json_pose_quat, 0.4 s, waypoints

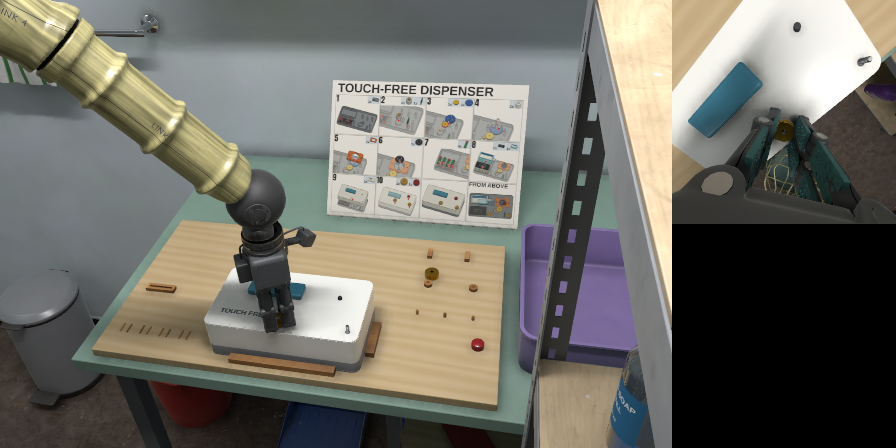R 514 -531 118, 1 0 -100, -94 -33 -1, 22. Base. Camera -252 -736 866, 80 10 -59, 6 -99 -8
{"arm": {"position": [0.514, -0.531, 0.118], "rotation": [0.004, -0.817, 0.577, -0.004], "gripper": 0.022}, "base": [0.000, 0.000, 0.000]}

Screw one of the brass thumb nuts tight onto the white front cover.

{"arm": {"position": [0.515, -0.531, 0.117], "rotation": [0.005, -0.479, 0.878, -0.005], "gripper": 0.010}}
